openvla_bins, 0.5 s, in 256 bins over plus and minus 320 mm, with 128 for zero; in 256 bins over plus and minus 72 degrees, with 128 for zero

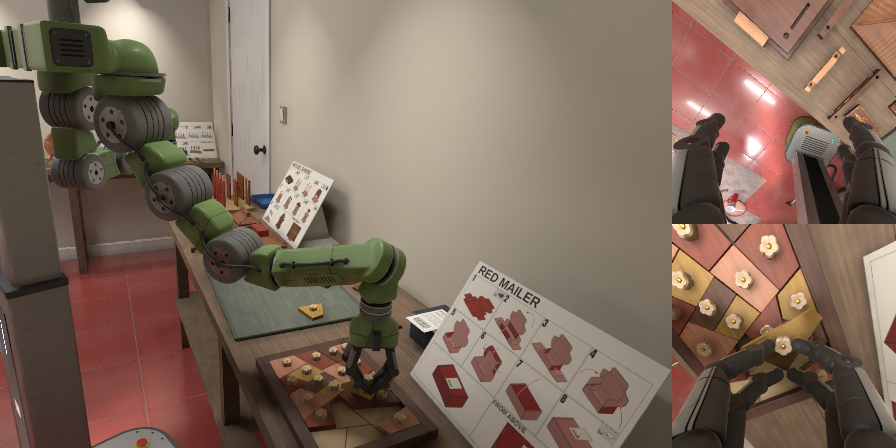R 65 309 909, -5 95 31, 100 4 4, 17, tips 18 -16 146, 18 16 146, -18 10 144, -18 -8 144. L -620 -134 1741, -5 95 30, 90 17 -40, 126, tips 18 74 147, 18 -74 147, -18 -74 147, -18 74 147. Base. Camera 640, 4 -95 -30

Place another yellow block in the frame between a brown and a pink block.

134 136 115 126 159 138 4 128 128 128 128 128 128 128 128 128 128 128 128 128 128 128 128 128 128 255 128 128 128 128 128 128 128 128 128 128 128 128 128 128 128
